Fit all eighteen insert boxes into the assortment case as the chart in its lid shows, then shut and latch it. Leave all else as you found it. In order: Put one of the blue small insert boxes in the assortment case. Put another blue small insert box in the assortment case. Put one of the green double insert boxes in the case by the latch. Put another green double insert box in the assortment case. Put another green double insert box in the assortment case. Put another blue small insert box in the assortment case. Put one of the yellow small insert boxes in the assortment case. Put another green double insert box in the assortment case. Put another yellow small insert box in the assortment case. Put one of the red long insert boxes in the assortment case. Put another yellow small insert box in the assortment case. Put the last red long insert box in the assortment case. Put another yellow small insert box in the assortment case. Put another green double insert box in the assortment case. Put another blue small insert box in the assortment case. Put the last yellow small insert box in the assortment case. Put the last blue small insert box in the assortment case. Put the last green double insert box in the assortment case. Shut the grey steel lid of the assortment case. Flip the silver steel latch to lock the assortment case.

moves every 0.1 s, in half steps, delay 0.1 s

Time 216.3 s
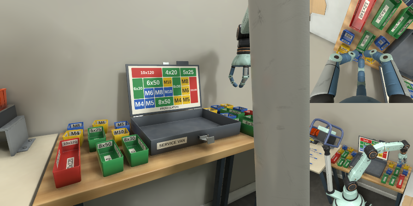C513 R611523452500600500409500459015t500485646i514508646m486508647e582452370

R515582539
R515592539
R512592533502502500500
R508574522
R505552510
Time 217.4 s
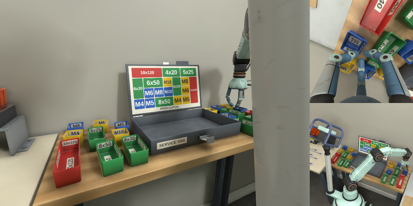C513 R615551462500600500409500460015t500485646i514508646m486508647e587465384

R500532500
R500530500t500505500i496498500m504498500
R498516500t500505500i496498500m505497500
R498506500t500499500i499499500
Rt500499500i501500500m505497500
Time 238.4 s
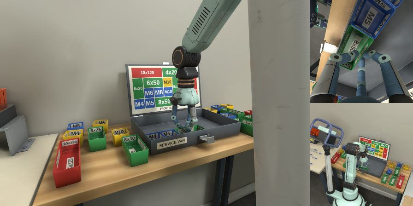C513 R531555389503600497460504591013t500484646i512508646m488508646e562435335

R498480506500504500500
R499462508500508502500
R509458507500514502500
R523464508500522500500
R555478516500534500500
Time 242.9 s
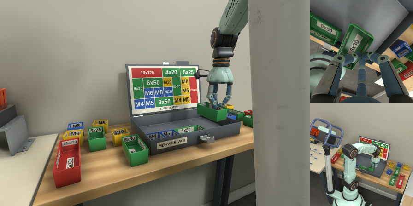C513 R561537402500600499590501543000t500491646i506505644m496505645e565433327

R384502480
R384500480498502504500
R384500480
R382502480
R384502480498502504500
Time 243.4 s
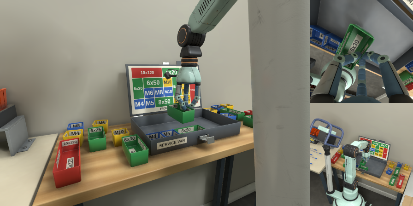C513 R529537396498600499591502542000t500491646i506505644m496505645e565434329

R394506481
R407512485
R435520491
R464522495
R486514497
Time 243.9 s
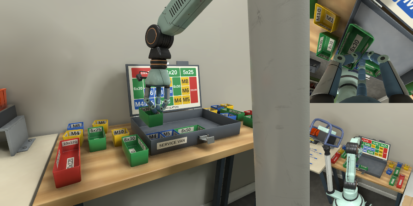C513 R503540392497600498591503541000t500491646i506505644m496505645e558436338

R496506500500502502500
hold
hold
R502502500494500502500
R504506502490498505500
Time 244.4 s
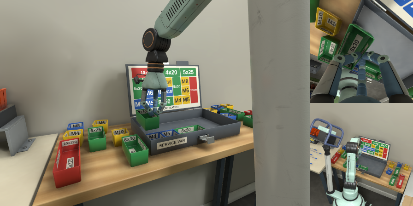C513 R501542392496600498591504540000t500491646i506505644m496505645e557437339

R504516502
R502526500
R500532498
R498534498
R498534496
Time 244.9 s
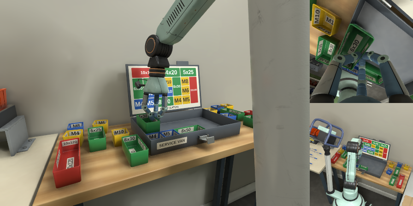C513 R502547392494600494591508541000t500491646i506505644m496505645e555438342

R498534494
R500528496
R500520498
hold
hold
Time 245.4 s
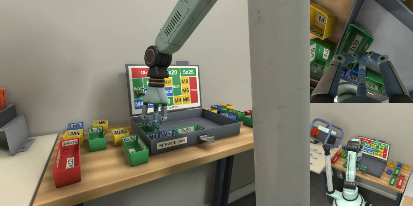C513 R501555391494600494591508541000t500491646i506505644m496505645e552440345

hold
Rt500514492i484490489m517488487
Rt500505498i494496497m506496496
Rt500499500i501500500m499501500
Rt500497500i503501500m497502500
R500502500t500496499
Ri500500499m498501500
hold
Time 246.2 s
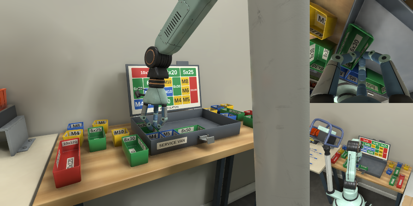C513 R501555391494600494591508541006t500487646i509506644m493507645e552440345

Rt500499501i501501501m496501501
R500496500t500499501i503501502m495501501
R504480502t500499501i504501502
R508462503m497501500
R500460502t500499500i502501501m498500500
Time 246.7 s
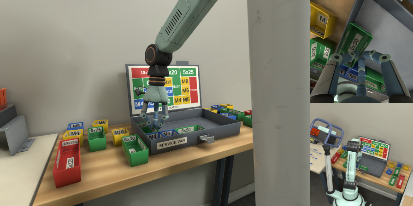C513 R502552391494600494591508541012t500485646i512507646m488508646e553439344

R482464497500500498500
R453476491502500496500
R425486485i501500500
R404494481504500498500
R392498480504502496500
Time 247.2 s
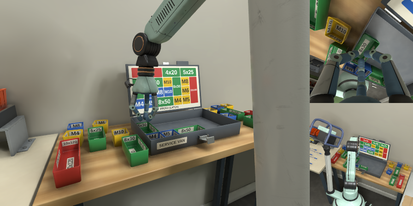C513 R490545389496600496591505541015t500484646i513508646m487508646e551439343

R388502478504502498500
R390504478504500498500
R408510480
R429518485502500500500
R455526491502500500500
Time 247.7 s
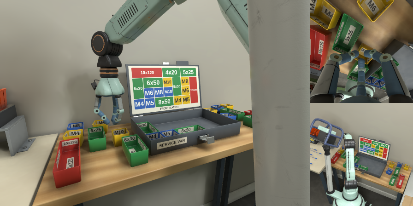C513 R462547383500600499591501540015t500484646i513508646m487508646e534447347

R478528496502500500500
R494518498
hold
R500500500
hold
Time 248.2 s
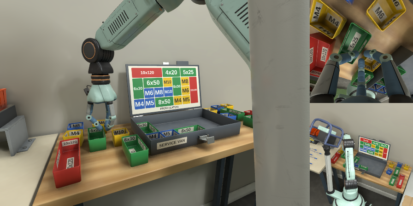C513 R458551382500600500591500540015t500484646i513508646m487508646e528451348

R500502500t500504500i496498500m504498500
R500516502
R498530504t500504500i496498500m504498500
R498528502500502500500t500504500i496498500m504497500
R500516500t500502500i496498500m504497500
R502508500t500499500i496497500m500499500
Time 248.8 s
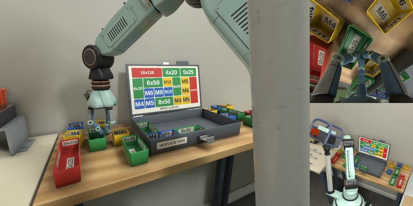C513 R457556383500600500592500540005t500489647i509506647m491505647e526453349

Rt500505498i495496497m505496497
Rt500514493i487491490m514491490
R500496500t500521487i479487482m523486482
R500474500t500521487i477486481m524486480
R500450500
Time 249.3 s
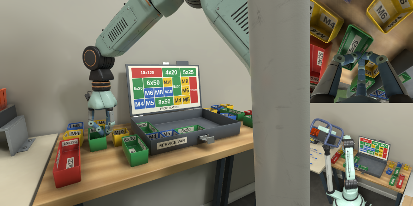C513 R457556383500600500592500540000t500491646i505504645m494504645e526453349

R500432500500504500500
R506428502500510500500
R522442504500516500500
R543462507500522500500
R573480513498530500500
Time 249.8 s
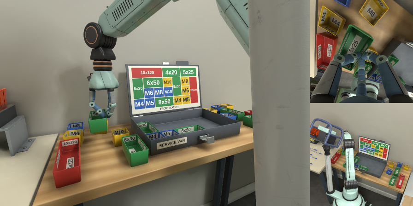C513 R461539383500600500595500531000t500491646i505504645m494504645e532448346

R600492519498538502500
R616496522500544502500
R620498524500546500500
R618500526500546500500
R619500532500546500500
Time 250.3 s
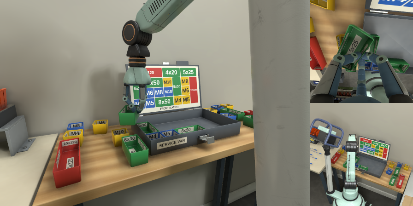C513 R490538389497600500600503493000t500491646i505504645m494504645e551439341

R617498538500546498500
R612500546502546498500
R606500555502546500500
R605500563500546500500
R603500569500546498500
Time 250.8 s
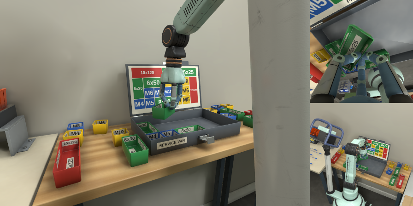C513 R521537401496600501587504450000t500491646i505504645m494504645e562435334

R597500573502546498500
R594500578502546498500
R592502580502544498500
R588506578502542500500
R577510569502538500500
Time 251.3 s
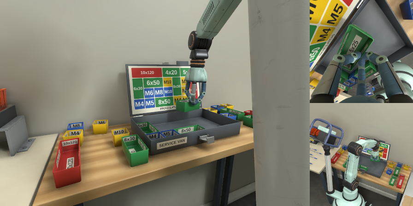C513 R547538421497600503558504418000t500491646i505504645m494504645e562437342

R554518548502530498500
R528524526502518498500
R511516511502508498500
hold
hold
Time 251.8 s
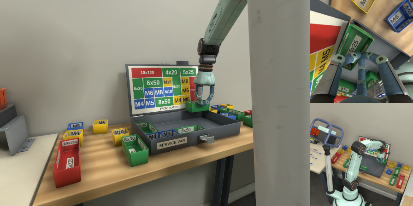C513 R558542430498600504541504409000t500491646i505504645m494504645e564440351

hold
R500514500502500500500
R502530500502498502500
R502536502
R502534504
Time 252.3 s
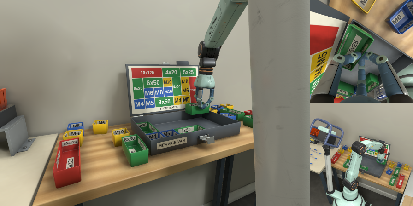C513 R558546430497600505541506409000t500491646i505504645m494504645e563441352

R502534504
R502532504
R502528504
R502520502
R500510500502500500500
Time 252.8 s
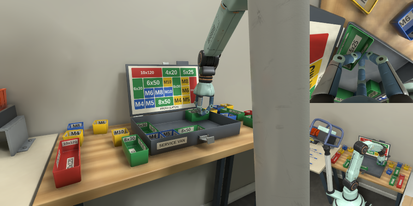C513 R558554432497600505541506409000t500491646i505504645m494504645e563443357

hold
R500500500
hold
Rt500515491i483489487m518489487
Rt500505497i494496496m507496496
Rt500499500i501500500m499500500
Rt500497500i502501500m497501500
Rt500496500i504502500m496502500
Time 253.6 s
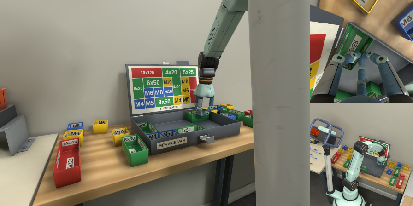C513 R558555431497600506541506409002t500489646i506505646m494505646e563443357

hold
Rt500499500
hold
R500496500
R502478496t500499500i502501500m498501500
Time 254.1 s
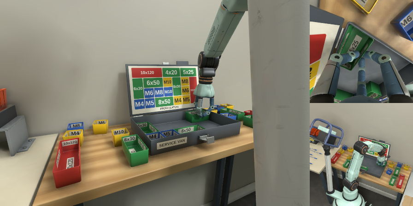C513 R558555432497600506541506409010t500486646i510507646m490507646e563443357

R505460492498502500500i503501500
R512458493498504500500i503501501m497501501
R524466496498506498500
R552476494498510498500
R582486490496512498500t500499500
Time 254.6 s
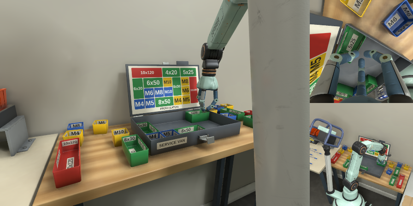C513 R563546430498600505538505408014t500485646i513508646m487508646e564441352

R603494485496514498500
R609500486496514498500
R597510487496514498500
R577520489496512498500
R548526493496508496500
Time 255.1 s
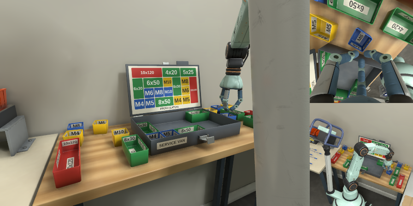C513 R589546426499600501526502403015t500484646i513508646m487508647e570441353

R524528496498506496500
R508520499
R502506500500500500500
hold
hold
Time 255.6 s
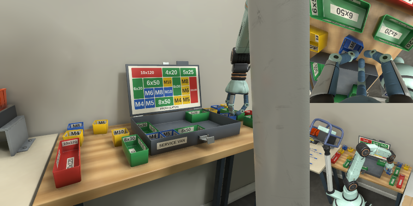C513 R595551426500600500522500403015t500484646i513508646m487508647e572442356

R498518500t500504500i496497500m504497500
R498534500
R500530502t500504501i496497500m505497500
R500516500t500504501i496497500m505497500
R500508498t500501500i496497500m505497500
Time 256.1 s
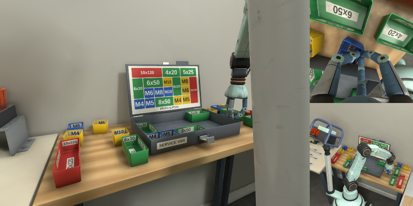C513 R594556426500600500522500403006t500488647i509506647m491505647e573444358

Rt500499500i495497500m500500499
R500502500t500506497i495497497m505496497
R500496500t500516492i486492489m515491489
R500476500t500522488i478487481m524486482
R500452500500498500500t500522487i476485479m525485479
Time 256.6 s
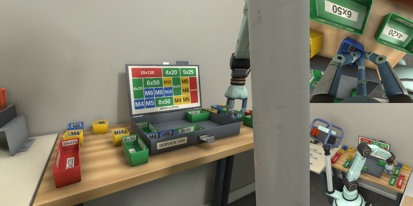C513 R594556426500600500522500403000t500490646i506504646m494504646e573444359

R498432500500492500500i477485480
R494426498500486500500m524485480
R481440493500478500500
R463460485502470500500
R434480473500456500500
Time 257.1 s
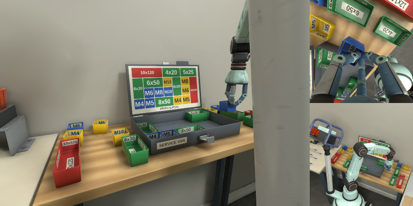C513 R591539424500600500536500407000t500491646i505504646m495504646e570440350

R411490462500444502500
R397496457500438502500
R392498453500434502500
R388500452500432504500
R388500454500432504500
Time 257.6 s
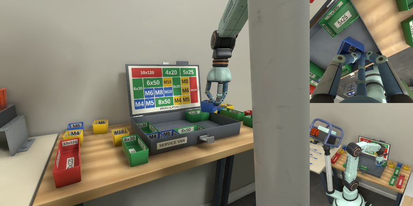C513 R565537413500600501580501440000t500491646i505504646m495504646e565435337

R388500454500432504500
R390500452500434504500
R388500452498432504500
R390502454498434504500
R397506457498438504500
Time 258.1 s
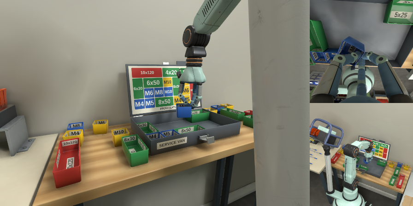C513 R534537400498600500600502501000t500491646i505504646m495504646e565434329

R409510462498444504500
R436518474498458504500
R463524487498472502500
R486518495500486502500
R496506498500496502500
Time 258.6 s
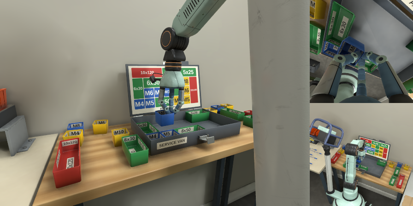C513 R517541393497600498591503540000t500491646i505504646m495504646e563435333

hold
hold
R500516500496502502500
R500530500494502502500
R498536500
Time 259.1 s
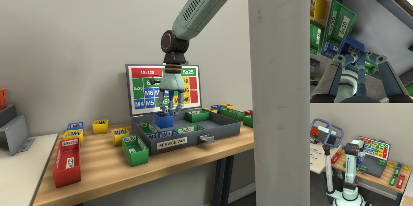C513 R516544392495600497591506540000t500491646i505504646m495504646e562435334

R498534496
R498534494
R498534494
R498528496
R500518496
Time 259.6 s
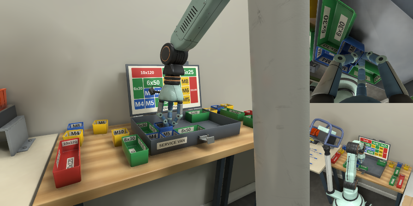C513 R516553391495600496591506540000t500491646i505504646m495504646e559437339

R500510498
hold
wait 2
Rt500511494i487492491m513492491
Rt500500499i499500500m501500500
Rt500498500i502501500m498501500
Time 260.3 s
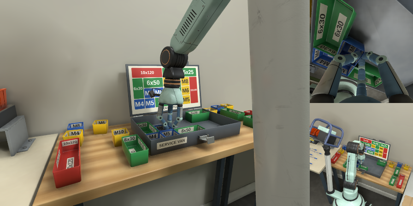C513 R516555391495600496591506540000t500491646i505504646m495504646e558437340

Rt500496500i503502500m497502500
Rt500495500i505502500m495502500
Rt500495500i506502500m494502500
Rt500498500
hold
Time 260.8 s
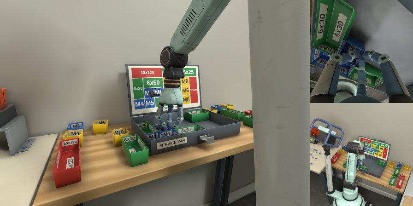C513 R516555391495600496591506540011t500484647i511507646m489507646e558437340

R502488502
R506466504m498500501
R502456502500502500500
R488462499
R458472497500502498500
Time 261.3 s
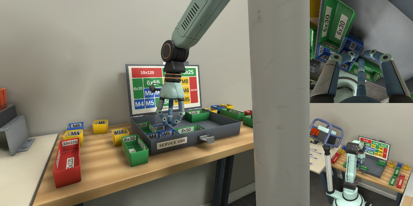C513 R516549391495600496592506540016t500484647i513508646m486508647e560436337

R423482493502504498500
R397492489502506498500
R385498486502506498500
R379500487502506498500
R379502487500506500500
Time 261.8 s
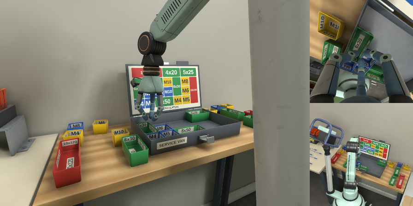C513 R495545389497600498593503536016t500484647i513508646m486508647e552439341

R379502487500506500500
R377500487502506500500
R377502487502506500500
R381502486502504500500
R389506490502504500500
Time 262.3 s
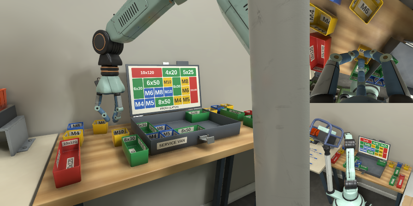C513 R460545385499600499595501530016t500484647i513508646m486508647e531449348

R403512491500506500500
R431522493
R460530495502502502500
R482524497
hold
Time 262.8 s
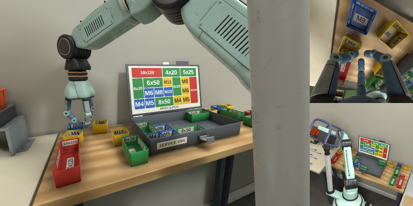C513 R438549383500600500596500527016t500484647i513508646m486508647e514462350

hold
R502500502
hold
hold
R500520500t500505500i497498500m505498500
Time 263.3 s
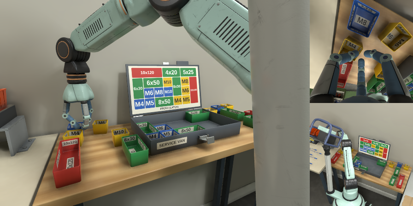C513 R437550383500600500596500527016t500484647i513508646m486508647e514463350

R500536498500500498500
R500530500t500505500i496498500m505497500
R500516500t500505500i496498500m505497500
R500506500t500501500i496497500m501499500
Rt500499499i496497500
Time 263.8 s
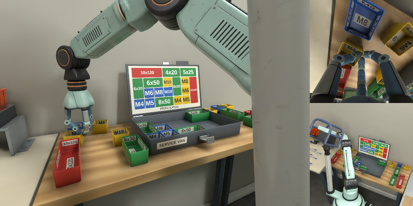C513 R437556383500600500596500527006t500489647i510506647m491506647e512465351

R500502500i496497500
R500498500t500502499i499498499m502498499
R500476500t500510496i490493493m511493493
R500452500t500518491i481488485m521488485
R502434500t500522487i475485480m525485480
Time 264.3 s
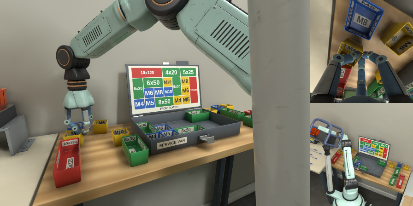C513 R437555383500600500596500527002t500489647i506504646m493505646e512464351

R506428502i476486480
R518440503498498500500
R538462503
R569478509500498500500
R595488511500498502500
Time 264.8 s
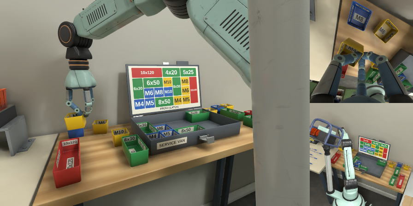C513 R442539383500600500596500528000t500491646i505504646m495504645e519458349

R609494512498496502500
R617498514
R615500516500496500500
R617500516
R617498514500496498500
